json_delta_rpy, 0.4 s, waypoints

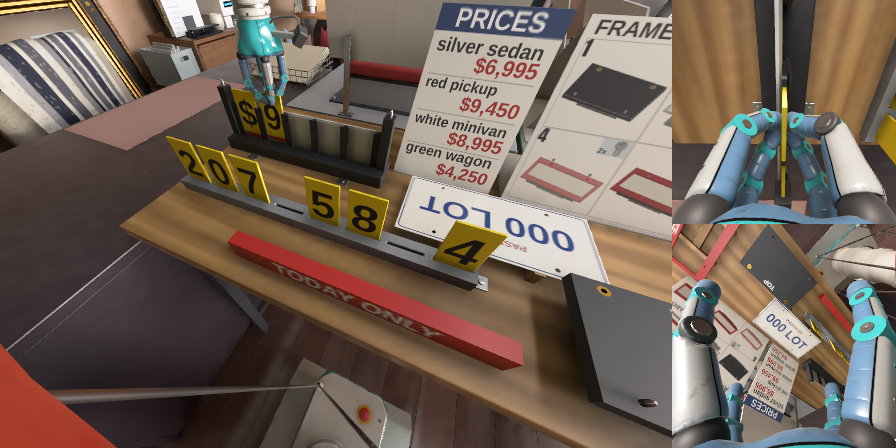R 329 -300 496, 0 0 -100, 0 100 0, 126, tips 0 -73 123, 72 0 123, 0 72 123, -72 0 123. L 554 364 132, 0 1 -100, -70 -72 0, 4, tips 0 9 122, 8 0 123, 0 -8 122, -8 0 122. Base. Head 24 50. Camera 147 31 322, 59 26 -77, 41 -91 0

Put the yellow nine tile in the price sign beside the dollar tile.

{"left": {"position": {"x": 0.5, "y": 0.5, "z": -4.6}, "rotation": {"roll": 0.0, "pitch": -0.1, "yaw": 0.0}, "grip": 0.04, "thumb": {"thumb_x": 0.0, "thumb_y": 1.7, "thumb_z": 0.0}, "index": {"index_x": 1.8, "index_y": 0.0, "index_z": 0.2}, "middle": {"middle_x": 0.0, "middle_y": -1.8, "middle_z": 0.1}, "ring": {"ring_x": -1.9, "ring_y": 0.0, "ring_z": 0.0}}, "base": {"forward": 0.1, "left": 0.0, "turn_left": 0.0}}
